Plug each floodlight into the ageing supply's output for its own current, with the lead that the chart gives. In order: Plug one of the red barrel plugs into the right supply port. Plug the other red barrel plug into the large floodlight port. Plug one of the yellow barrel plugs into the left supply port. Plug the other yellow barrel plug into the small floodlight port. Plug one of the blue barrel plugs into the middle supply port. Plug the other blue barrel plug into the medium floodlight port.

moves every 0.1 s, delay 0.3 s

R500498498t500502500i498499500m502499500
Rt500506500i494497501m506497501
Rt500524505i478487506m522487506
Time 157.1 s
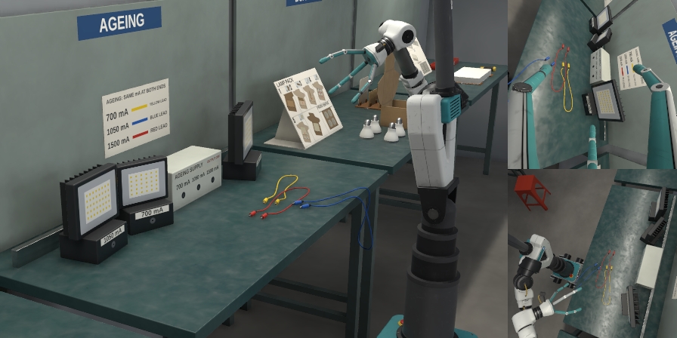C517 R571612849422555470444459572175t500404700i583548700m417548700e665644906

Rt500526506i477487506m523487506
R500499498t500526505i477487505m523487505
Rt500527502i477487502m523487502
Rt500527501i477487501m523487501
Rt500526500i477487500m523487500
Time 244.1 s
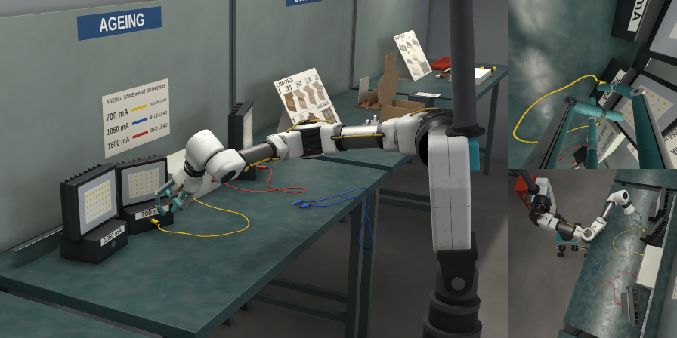C517 R444683730462580547450440562046t500553654i515509699m484509699e545633754

R573501554501471502500e612491573
R573502554501471502500
R572502553501471502500
R571501553500471502500
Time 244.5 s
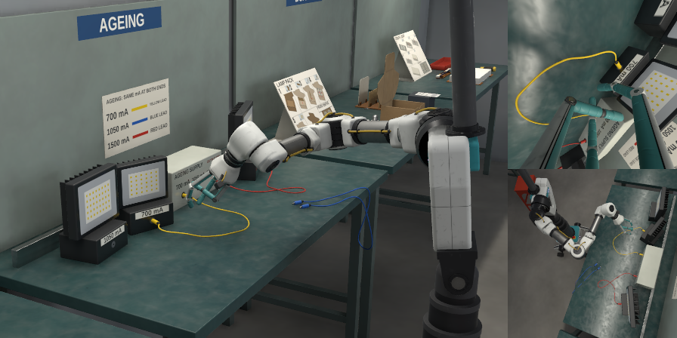C517 R463681741450579536438438548046t500553654i515509699m484509699e569634780

R571501553500471502500
R571500554500471502500
R570500554500471502500
R569501555500472502500
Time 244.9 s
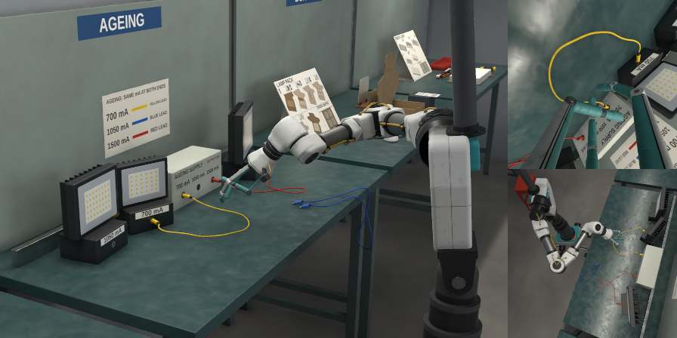C517 R486683759439577517426437524046t500553654i515509699m484509699e606629798

R566500553500473502500
R563500552500474503500e569472480
R560499550501474503500e554480481
R559499549501474503500e541491484
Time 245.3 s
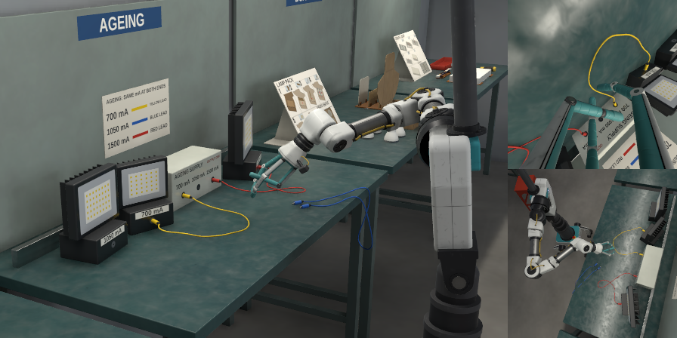C517 R508684775436577497423436500046t500553654i515509699m484509699e643616799

R557499546500474503500
R554498541499475503500
R547498534499478502500
R537498527500482502500
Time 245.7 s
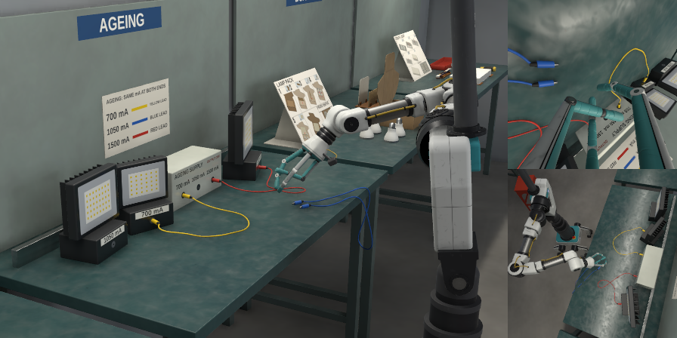C517 R525685789437575483427434482046t500553654i515509699m484509699e662609793

R528498519500487501500
R520499513500491501500
R512498508500494500500
hold
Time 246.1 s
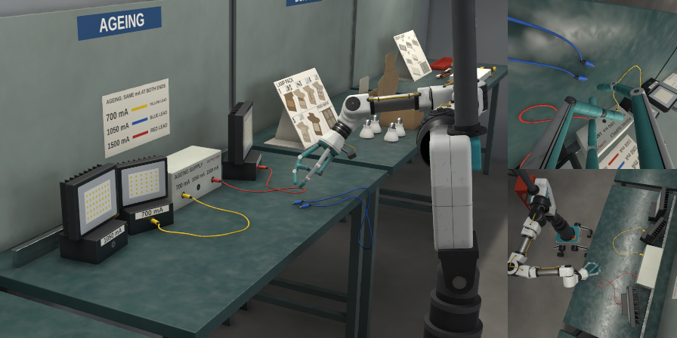C517 R543685803441573466436432464046t500553654i515509699m484509699e668609791

hold
hold
R501499499
hold
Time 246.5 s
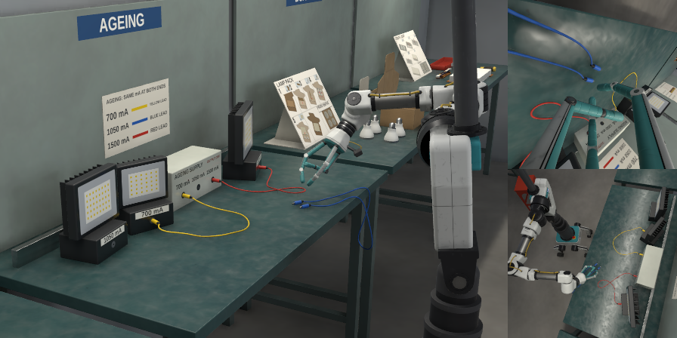C517 R548685806443573461440431459046t500553654i515509699m484509699e668610791

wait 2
R499504497
R496510495
R494519493500501500500
R492524491
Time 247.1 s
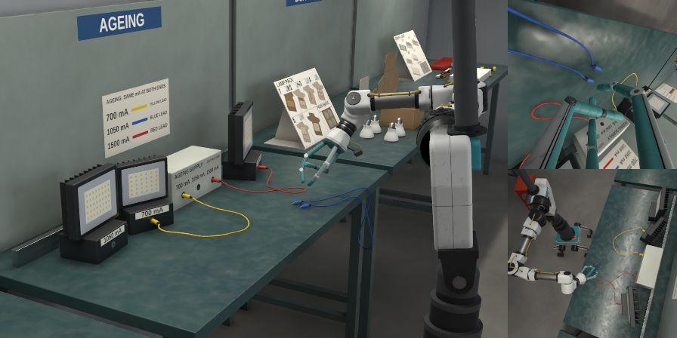C517 R548685806444573461440432459046t500553654i515509699m484509699e668610791

R492527491
R492526492501501501500
R495523494
R497518496
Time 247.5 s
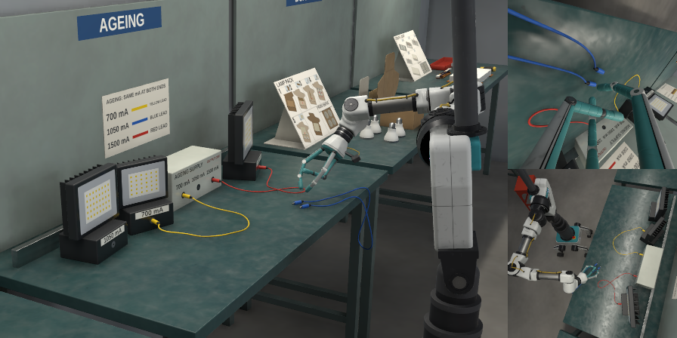C517 R546690805444573461439432459046t500553654i515509699m484509699e666610792

R499512497
R499507498
hold
hold
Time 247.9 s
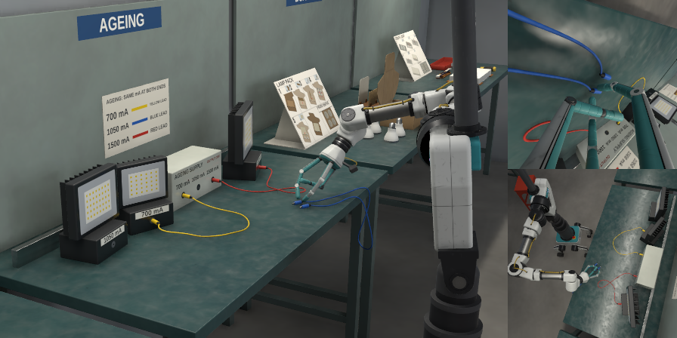C517 R544697803443573462440432459046t500553654i515509699m484509699e663611793

hold
hold
Ri485492497m515491497
hold
hold
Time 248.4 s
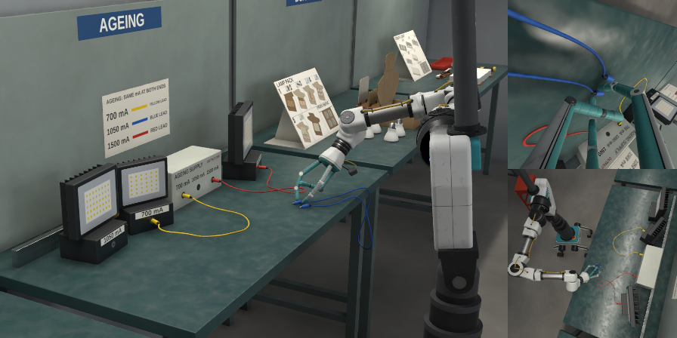C517 R544700803443573462440432459046t500553654i515509699m484509699e663611793

Ri486493496m515492495
Ri481491493m520491492
Ri479491491m522491491
R501501499i478492490m523493490
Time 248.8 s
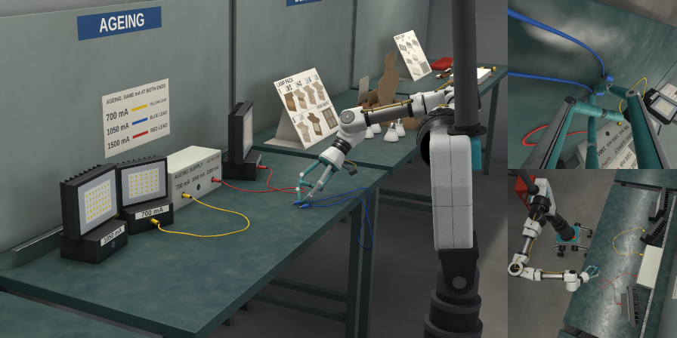C517 R544699803443573462440431459035t500553654i508504699m491504699e663611793

Ri477493490m524495490
Ri476495490m525496490
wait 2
R501494499
R500487498
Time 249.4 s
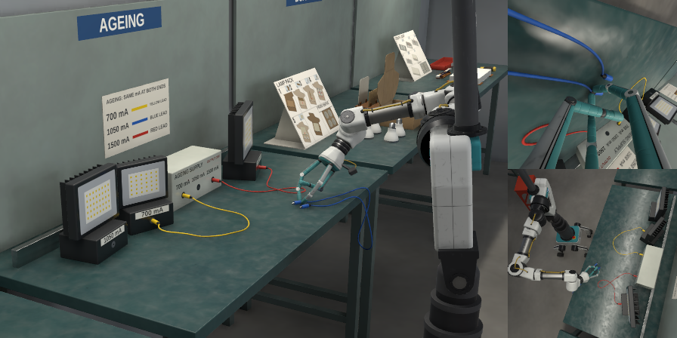C517 R543699803443573462440431459034t500553654i508503699m492503699e663611793

R496477498
R491470497
R487469497
R485472497
R486477497
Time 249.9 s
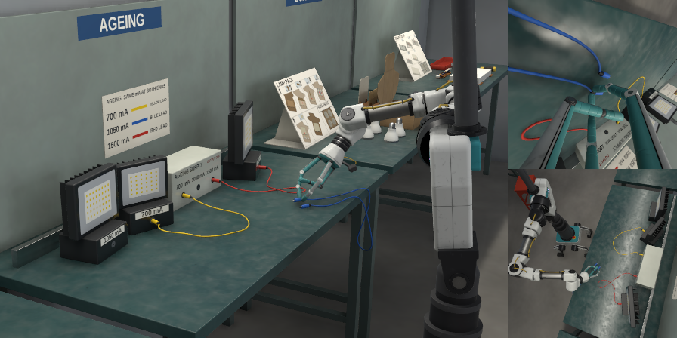C517 R543695803443573462440432459034t500553654i508502699m492502699e663611793

R489481497
R493487498
hold
hold
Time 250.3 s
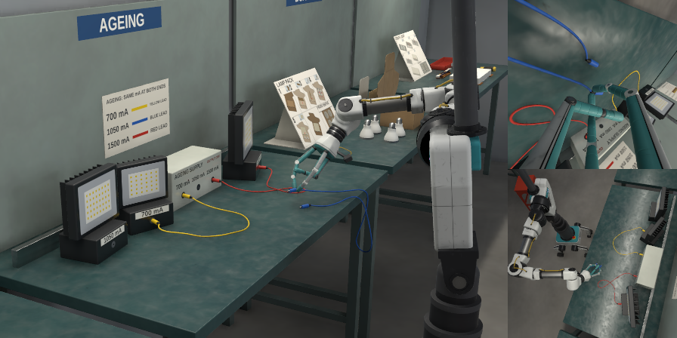C517 R539688802443573462439432459034t500553654i508502699m492502699e662611794

hold
hold
hold
hold
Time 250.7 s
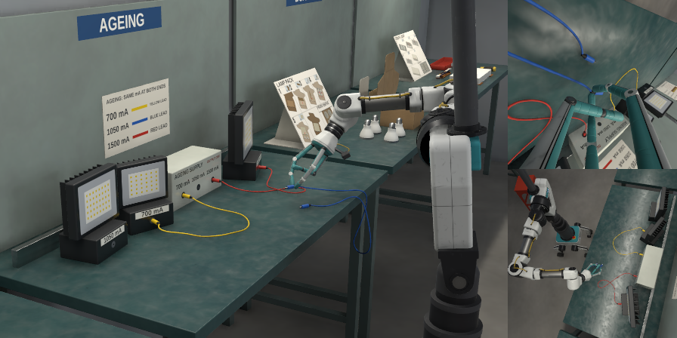C517 R537686802443573462440432459034t500553654i508502699m492502699e661611794

hold
hold
hold
R494498497500504500500
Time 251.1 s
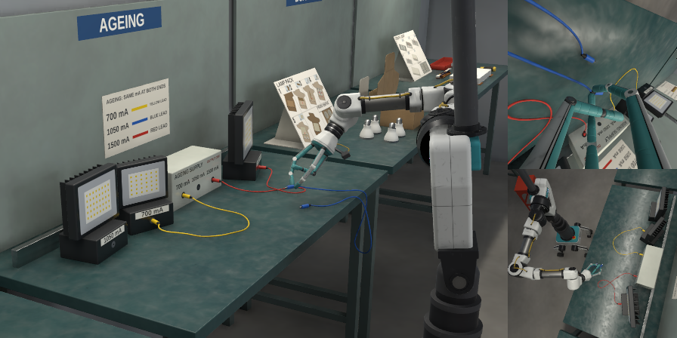C517 R537685802443573462440432459034t500553654i508502699m492502699e661611794

R487498496500508500500
R477498494500513500500
R469497493500517500500
R462497491500521500500
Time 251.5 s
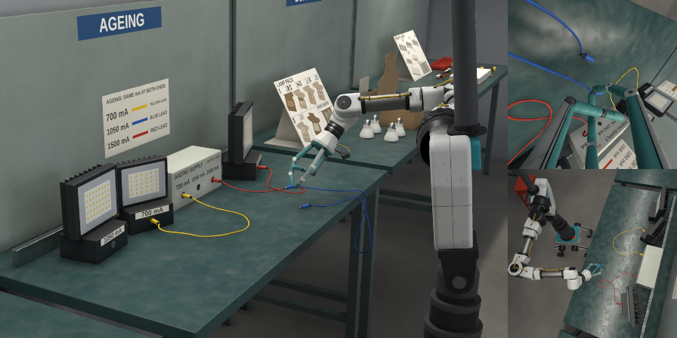C517 R536686802442573463439432460034t500553654i508502699m492502699e661611794

R457497491500524500500
R454496489500526501500
R452495489500527501500
R451495487500527502500
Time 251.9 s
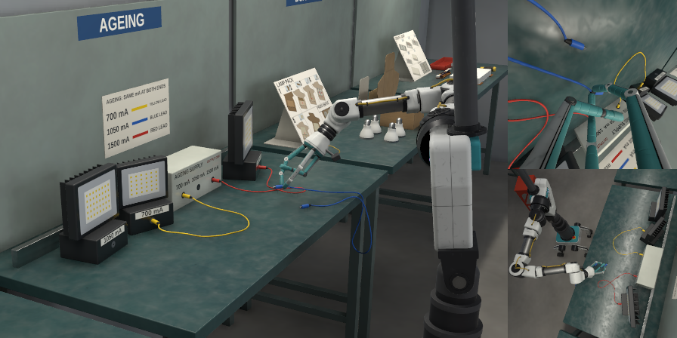C517 R527686802437574474432432472034t500553654i508502699m492502699e659610795

R450495487500527502500
R449495487500527502500
R449495488500527502500
R449495489500527501500
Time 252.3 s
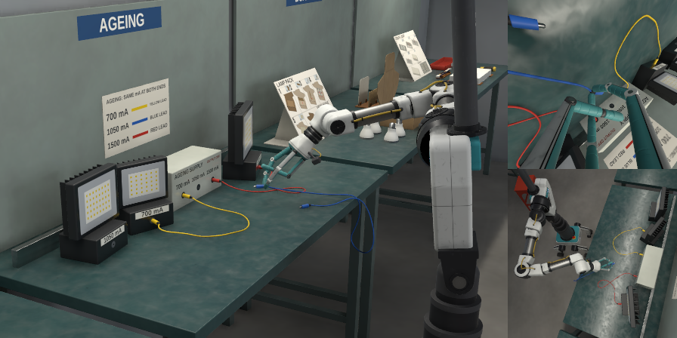C517 R512685800433574492426433492034t500553654i508501699m492502699e652612797

R449495490500528501500e438524504
R449495491500527502500e435522501
R450496492501526502500
R453501496501521501500
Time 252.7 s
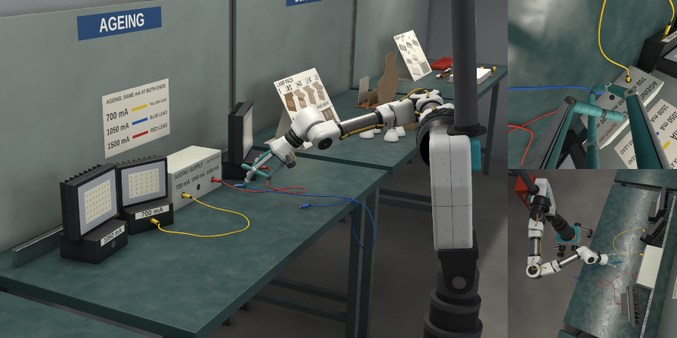C517 R498685798433574509427433510034t500553654i508501699m492503699e637619800

R458507501501516501500
R466511506500510500500
R474513508
R482512508
